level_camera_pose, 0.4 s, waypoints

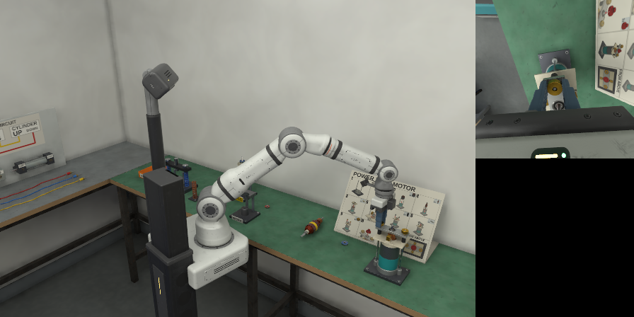R 539 885 1441, 0 100 0, 70 0 71, 24. Base. Camera 1899, -1 38 92, 100 3 0
R635721610500600500570500571024 B500500500

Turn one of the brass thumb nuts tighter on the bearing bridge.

R634721610500600500580500560001 B499500500
